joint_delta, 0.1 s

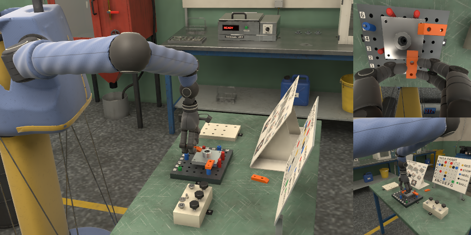R joints 105 33 -118 115 -69 3 -89, 672 -146 88, 0 -3 -100, -19 -98 3, 19, tips 0 -22 158, 15 19 160, -15 20 160. Torso joints 749. Base. Camera 871 -1678 945, -15 90 -42, 99 14 -6

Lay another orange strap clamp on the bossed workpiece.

R489479500507510491528485t500505497i500495498m500495498 B500500500
